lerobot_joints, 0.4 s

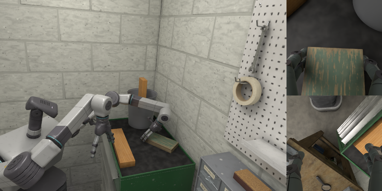R joints 134 1 -67 81 114 -115 0, 513 100 184, 0 0 -100, 0 100 0, 126, tips 0 -75 146, 12 74 147, -12 74 147. L joints -20 141 3 56 -46 107 61, 558 567 21, -50 7 -87, 15 99 -1, 108, tips 0 64 145, 12 -61 147, -12 -60 146. Torso joints 111. Camera 1034 -571 772, -40 85 -34, 89 45 6
{"right_j1.pos": 134.3, "right_j2.pos": 1.0, "right_j3.pos": -66.9, "right_j4.pos": 80.6, "right_j5.pos": 114.0, "right_j6.pos": -115.1, "right_j7.pos": 0.4, "right_grip.pos": 100, "right_thumb_x.pos": 0.0, "right_thumb_y.pos": -74.9, "right_thumb_z.pos": 145.6, "right_index_x.pos": 11.5, "right_index_y.pos": 73.6, "right_index_z.pos": 146.7, "right_middle_x.pos": -11.5, "right_middle_y.pos": 73.6, "right_middle_z.pos": 146.7, "left_j1.pos": -20.1, "left_j2.pos": 140.9, "left_j3.pos": 2.5, "left_j4.pos": 56.3, "left_j5.pos": -45.7, "left_j6.pos": 107.1, "left_j7.pos": 61.3, "left_grip.pos": 85, "left_thumb_x.pos": 0.0, "left_thumb_y.pos": 64.2, "left_thumb_z.pos": 145.5, "left_index_x.pos": 11.5, "left_index_y.pos": -60.8, "left_index_z.pos": 146.6, "left_middle_x.pos": -11.5, "left_middle_y.pos": -60.5, "left_middle_z.pos": 145.8, "t1.pos": 110.8}

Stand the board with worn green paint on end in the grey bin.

{"right_j1.pos": 134.4, "right_j2.pos": 1.0, "right_j3.pos": -66.9, "right_j4.pos": 80.7, "right_j5.pos": 114.0, "right_j6.pos": -115.1, "right_j7.pos": 0.5, "right_grip.pos": 100, "right_thumb_x.pos": 0.0, "right_thumb_y.pos": -74.9, "right_thumb_z.pos": 145.6, "right_index_x.pos": 11.5, "right_index_y.pos": 73.6, "right_index_z.pos": 146.8, "right_middle_x.pos": -11.5, "right_middle_y.pos": 73.6, "right_middle_z.pos": 146.8, "left_j1.pos": -20.0, "left_j2.pos": 141.7, "left_j3.pos": 1.8, "left_j4.pos": 55.8, "left_j5.pos": -46.1, "left_j6.pos": 109.5, "left_j7.pos": 60.6, "left_grip.pos": 71, "left_thumb_x.pos": 0.0, "left_thumb_y.pos": 44.5, "left_thumb_z.pos": 147.7, "left_index_x.pos": 11.5, "left_index_y.pos": -44.3, "left_index_z.pos": 148.6, "left_middle_x.pos": -11.5, "left_middle_y.pos": -43.0, "left_middle_z.pos": 148.1, "t1.pos": 110.7}
